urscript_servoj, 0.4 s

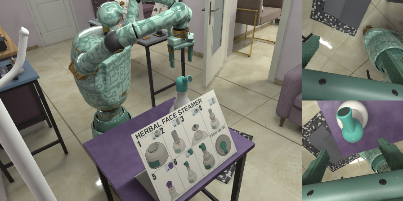R joints 138 9 -111 46 -102 130 -160, 609 -125 352, -1 -1 -100, -53 -85 1, 88. L joints 37 134 -15 119 162 -99 41, 339 440 288, 0 0 -100, 0 -100 0, 110. Torso joints 213. Base. Camera 954 -1026 792, -42 72 -55, 89 44 -10
servoj([2.4168, 0.1562, -1.9443, 0.8098, -1.7888, 2.2774, -2.7952]) # right
rq_move(52) # right
servoj([0.6407, 2.3347, -0.2676, 2.0705, 2.8217, -1.7278, 0.7169]) # left
rq_move(0) # left
set_torso([0.213])
set_base([0.000, 0.000, 0.0000])

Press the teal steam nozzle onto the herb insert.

halt
